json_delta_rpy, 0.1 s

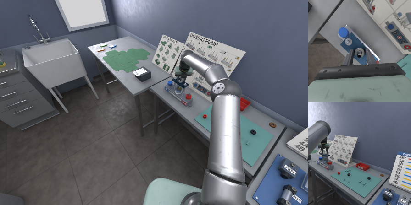R 781 161 159, 27 6 -96, 21 -98 0, 36. Base. Camera 9 169 729, 65 17 -74, 25 -97 0

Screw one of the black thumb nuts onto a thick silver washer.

{"arm": {"position": {"x": 0.0, "y": 0.0, "z": 3.9}, "grip": 0.39}}
